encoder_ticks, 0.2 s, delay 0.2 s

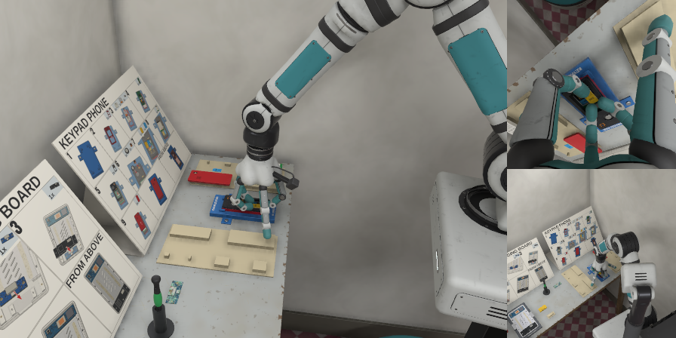R joints 8 32 113 0 35 -19, 542 -67 785, 0 -1 -100, 98 20 0, 20, tips 0 -18 133, 105 -34 137, 11 15 133, -11 15 133, -107 -34 134. Torso joints 598. Camera 332 740 1439, 22 -81 -55, -95 -29 5
2138,2410,3332,2042,2447,1831,20,0,-18,133,105,-34,137,11,15,133,-11,15,133,-107,-34,134,598

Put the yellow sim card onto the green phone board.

2138,2411,3332,2042,2447,1832,22,0,-19,133,106,-34,136,11,16,133,-11,16,133,-107,-34,134,598
